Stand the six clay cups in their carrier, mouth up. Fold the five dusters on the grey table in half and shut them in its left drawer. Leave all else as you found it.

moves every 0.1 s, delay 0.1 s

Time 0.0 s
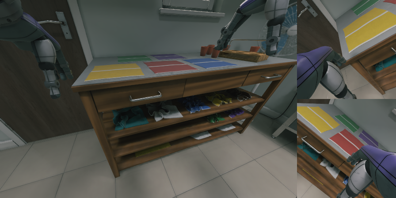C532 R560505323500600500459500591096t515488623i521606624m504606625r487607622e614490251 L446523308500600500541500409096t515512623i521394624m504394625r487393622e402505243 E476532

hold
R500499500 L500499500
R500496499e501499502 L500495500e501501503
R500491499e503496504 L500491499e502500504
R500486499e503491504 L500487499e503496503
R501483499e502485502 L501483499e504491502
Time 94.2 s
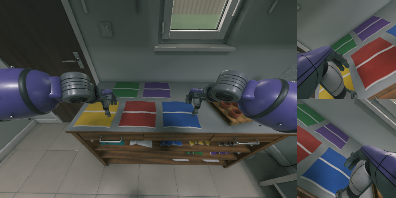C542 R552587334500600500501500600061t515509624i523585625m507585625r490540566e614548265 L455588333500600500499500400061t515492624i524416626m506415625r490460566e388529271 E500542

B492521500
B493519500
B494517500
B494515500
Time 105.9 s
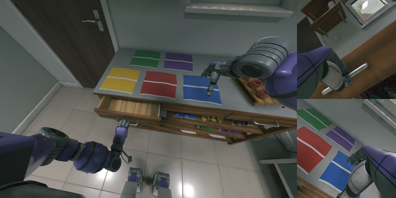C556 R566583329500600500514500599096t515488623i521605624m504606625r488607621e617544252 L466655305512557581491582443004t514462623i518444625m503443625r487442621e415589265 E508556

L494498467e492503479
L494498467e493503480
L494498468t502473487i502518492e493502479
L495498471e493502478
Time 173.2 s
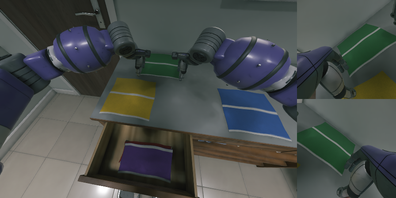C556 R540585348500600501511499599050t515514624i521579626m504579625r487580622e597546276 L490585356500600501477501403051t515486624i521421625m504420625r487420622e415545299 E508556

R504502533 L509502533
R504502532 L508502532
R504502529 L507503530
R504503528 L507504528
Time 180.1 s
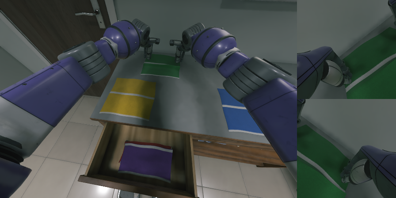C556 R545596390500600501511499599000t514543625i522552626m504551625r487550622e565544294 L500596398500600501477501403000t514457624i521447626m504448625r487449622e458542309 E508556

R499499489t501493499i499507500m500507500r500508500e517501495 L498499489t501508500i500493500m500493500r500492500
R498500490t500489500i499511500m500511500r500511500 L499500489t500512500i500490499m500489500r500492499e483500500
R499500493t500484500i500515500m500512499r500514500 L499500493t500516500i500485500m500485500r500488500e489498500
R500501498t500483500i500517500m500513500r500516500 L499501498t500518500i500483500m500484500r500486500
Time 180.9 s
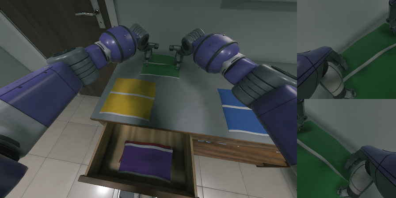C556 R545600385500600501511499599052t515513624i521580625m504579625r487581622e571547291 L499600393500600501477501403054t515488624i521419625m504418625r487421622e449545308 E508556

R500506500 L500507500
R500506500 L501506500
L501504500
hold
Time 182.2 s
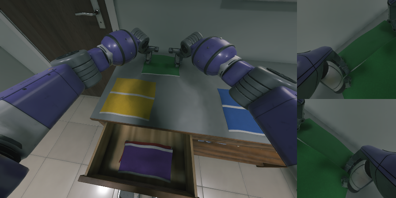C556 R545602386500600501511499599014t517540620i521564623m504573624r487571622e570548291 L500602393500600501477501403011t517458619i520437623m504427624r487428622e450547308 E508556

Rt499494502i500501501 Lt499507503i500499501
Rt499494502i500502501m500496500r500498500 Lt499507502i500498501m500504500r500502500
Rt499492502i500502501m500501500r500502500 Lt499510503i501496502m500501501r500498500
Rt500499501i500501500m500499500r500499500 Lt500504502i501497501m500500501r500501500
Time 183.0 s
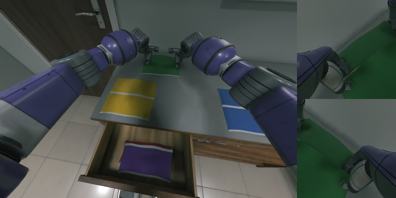C556 R545602385500600501511499599019t515533623i521564624m504570624r487565622e570548291 L500602393500600501477501403019t515466623i521436625m504429625r487436622e450547308 E508556

Rt503525489i499487496m501492498r500499500 Lt502482493i499510497m501507498
Rt502519492i499489497 Lt502483493i499509497m500508498
Ri499490497m500493499r500498500 Lt502487494i500508497m500507498r500501500
Rt502515493i500488496m500495499r500497500 Lt502485493i500510497m500506499r500502500
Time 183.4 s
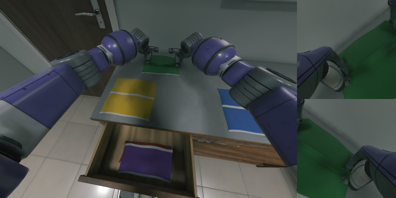C556 R545602385500600501511499599001t516546619i520560623m505564623r487564622e570548291 L500603393500600501477501403001t516455619i520442623m504436623r487436622e450547308 E508556

Rt503516493i500486496m500494499r500497500 Lt502485493i500511496r500502500
Rt503516492i500486495r500497500 Lt502484493i499513496m500503500r500503500
Rt502517492i499485495m500494498 Lt502484492m500503499
Rt502518491i499484494m500493498r500498500 Lt502483492i499514495m500503500r500503500
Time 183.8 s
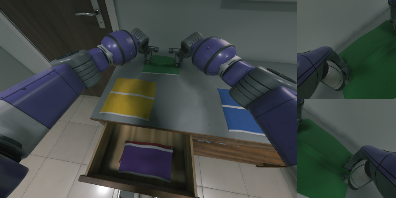C556 R545602385500600501511499599000t516546620i521560624m504563624r487560622e571548291 L500602393500600501477501403000t516453620i521441624m504441622r487439622e450547308 E508556

Lt502482491i500515494m500503499r500503500
Rr500498500
Li499516494m500503499
Rt503519491i499483494
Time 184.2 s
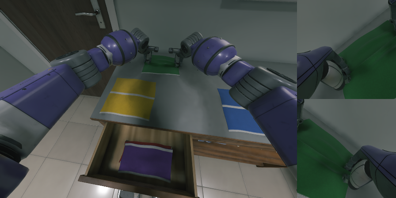C556 R545602385500600501511499599000t516546620i521560624m504562624r487558622e571548291 L499602393500600501477501403000t517453620i522441624m504442622r487442622e450547308 E508556

Lt502481490
Rm500493498 Lm500503499r500501500
Ri500482493r500499500
R501501500t503520490m500492497 Li499517494
R501499500 L499498501
R500495500r500499500 L499494501t503480490m501504499
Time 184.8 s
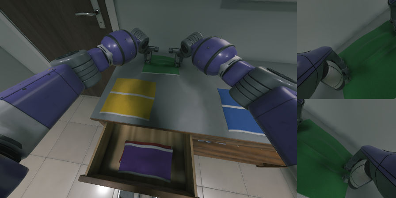C556 R545602385500600501511499599000t517547621i522560625m504561624r487557622e571548291 L500602393500600501477501403000t516453620i520442624m504442623r487443622e450547308 E508556

R500491500i498481493m501494498 L499490501r500501500
R500488500r500499500 L500487500i501517493
R500485500t502520490 L500484500t503479489i500518493m500504499r500501500
R500482501t502521489i499480492m500496498r500499500 L500482500r500501500
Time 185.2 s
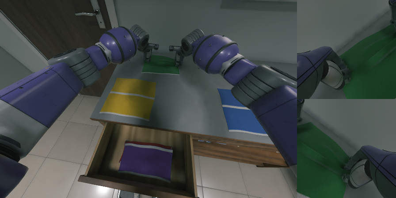C556 R545599385500600501511499599000t517547621i521561625m504557623r487556622e571547291 L499599393500600501477501403000t516453621i520442625m504443623r487444622e449546308 E508556

R500479501 L501479500i499518493
R500478500 L500477500t503478489r500501500
R500476500 L500475500i500519492m500504498
R500475500t502521489 L500476500
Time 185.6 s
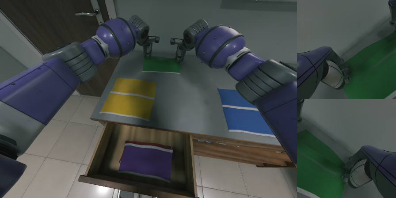C556 R545591385500600501511499599000t517547621i523561626m504557623r487555622e573543291 L499590393500600501477501403000t517453621i522442625m504444623r487445622e448542309 E508556

R500476500 L500476500m500505498r500501500
R500478499 L500478499t503478488
R499479496r500499500e506488500 L499479496
R499479492m501495499 L499480492e489489501
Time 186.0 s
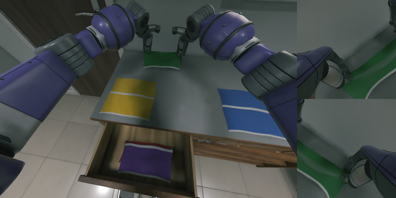C556 R545581385500600501511499599000t517547621i523561626m504557623r487555622e574539292 L499580393500600501477501403000t516452621i520441625m503444623r487446622e447538310 E508556

R498480486 L498481486
R497482482 L497482482
R497486481m500495498 L497486481
R498489480t502522489i497479492 L497489481i500520492
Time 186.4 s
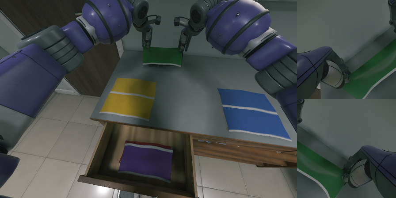C556 R544572380500600501511499599000t517547621i523561626m504557624r487554622e579536290 L499572388500600501477501403000t516452621i520441625m503444623r487446622e440534310 E508556

R497493480 L497493480
R497496480 L497496480m501505498
R497498480t502522488i496478491m500494497r500499500 L497498480r500501500
R497498480 L497498479
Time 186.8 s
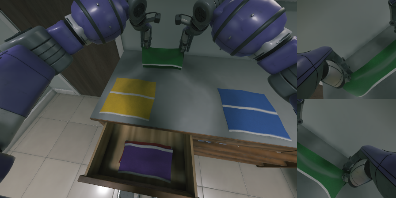C556 R543569371500600501511499599000t518548621i524561626m504556624r487554622e585536287 L497568379500600501477501403000t517451621i525442626m504445623r487446622e433535309 E508556

R496498478e513498492 L497498478
R497498477e513498492 L496498477
R497498477 L496499476
R496499476 L496499476
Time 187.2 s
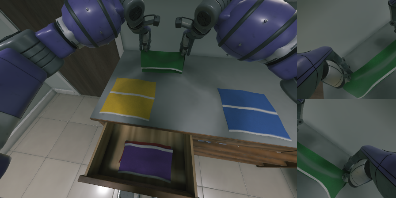C556 R542568362500600501511499599000t517548621i523561626m503556624r487553622e590536284 L496568370500600501477501403000t517451621i525442626m504445623r487447622e427536307 E508556

R496499475 L496499475e486498495
R496500474 L496499474
R496500473 L496499472
R496500475 L496500475
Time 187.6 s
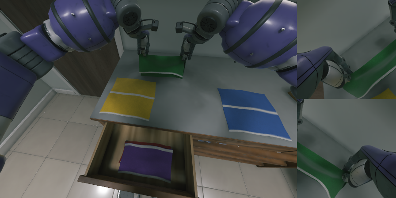C556 R540567352500600501511499599000t517548621i523561626m503556624r487553622e595537280 L494567360500600501477501403000t517451621i525442626m504445623r487447622e421536304 E508556

R498500485 L498501486
hold
hold
hold
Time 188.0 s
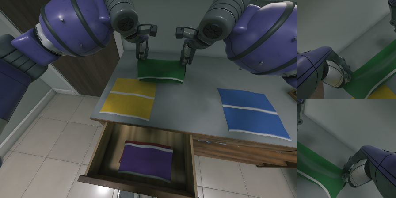C556 R539567345500600501511499599000t517548621i523561626m503556624r487553622e597538278 L493567353500600501477501403000t517451621i525442626m504445623r487447622e418536303 E508556

L500499500
hold
hold
hold
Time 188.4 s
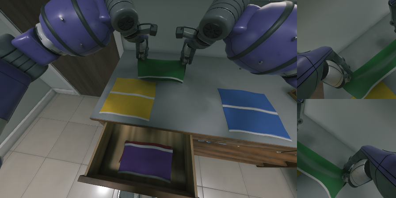C556 R539567345500600501511499599000t517548621i523561626m503556624r487553622e597538279 L493567353500600501477501403000t517451621i525442626m504445623r487447622e418536303 E508556

hold
hold
hold
B495500500
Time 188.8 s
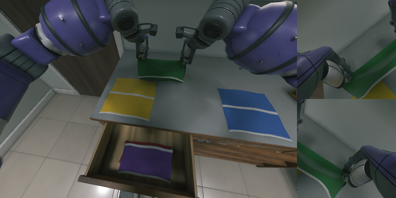C556 R539567345500600501511499599000t517548621i523561626m503556624r487553622e597538279 L493567353500600501477501403000t517451621i525442626m504445623r487447622e418536303 E508556

B485500500
B472501500
B460501500
B449501500
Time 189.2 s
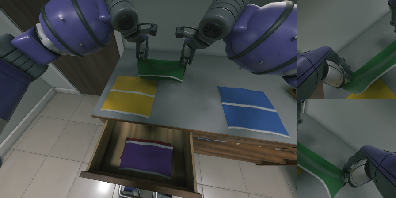C556 R539568345500600500511500599000t517548621i523561626m503556624r487553622e597538278 L493567353500600500477500403000t517451621i525442626m504445623r487447622e418536302 E508556

B441501501
B436502501
R500499499 B433502500
B435502500
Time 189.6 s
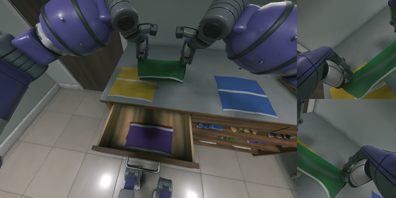C556 R539567345500600501511499599000t517548621i523561626m503556624r487553622e597538278 L493567353500600501477501403000t517451621i525442626m504445623r487447622e418536303 E508556

B439501500
B446501501
B455501500
B467501500
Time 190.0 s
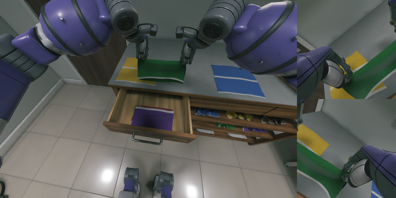C556 R539567345500600501511499599000t517548621i523561626m503556624r487553622e597538279 L494567353500600501477501403000t517451621i525442626m504445623r487447622e418536303 E508556

B479501500
hold
hold
hold
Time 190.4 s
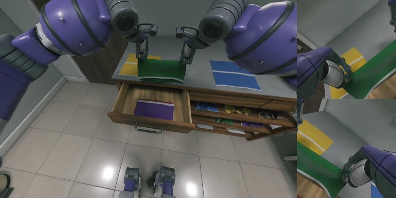C556 R539567345500600501511499599000t517548621i523561626m503556624r487553622e597538279 L494567353500600501477501403000t517451621i525442626m504445623r487447622e418536304 E508556

hold
hold
hold
hold
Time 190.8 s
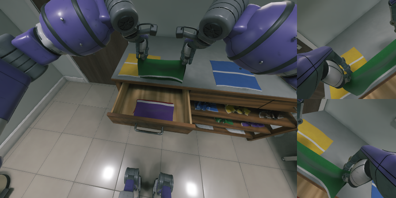C556 R539567345500600501511499599000t517548621i523561626m503556624r487553622e597538279 L493567353500600501477501403000t517451621i525442626m504445623r487447622e418536303 E508556

hold
hold
hold
hold
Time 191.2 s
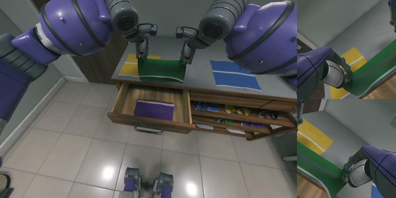C556 R539567345500600501511499599000t517548621i523561626m503556624r487553622e597538279 L494567353500600501477501403000t517451621i525442626m504445623r487447622e418536303 E508556

R498501491 L498501491
R496502482 L495502481
R494502477 L494502476
R494503478 L494503477
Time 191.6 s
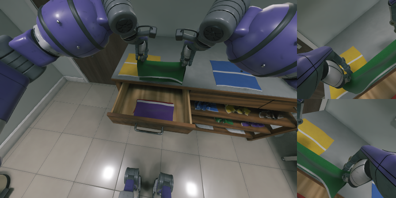C556 R538568342500600501511499599000t517548621i523561626m503556624r487553622e598538277 L493567349500600501477501403000t517451621i525442626m504445623r487447622e416537302 E508556

R495505479 L494505476
R495506478 L494507475
R494508478 L495508475
R494511477 L494511473e490503493
